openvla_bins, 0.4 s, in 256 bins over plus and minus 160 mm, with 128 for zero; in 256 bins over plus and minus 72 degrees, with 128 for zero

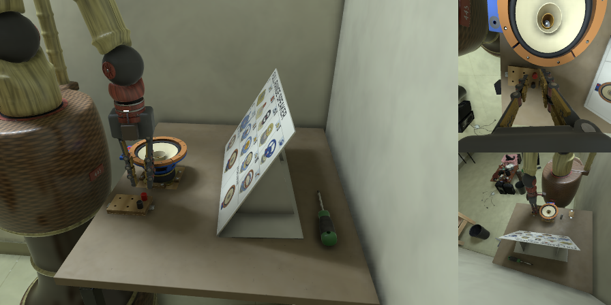R -215 62 834, 1 87 50, 100 -4 6, 26. Camera 539, -1 -87 -49

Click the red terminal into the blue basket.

127 133 131 128 128 128 50
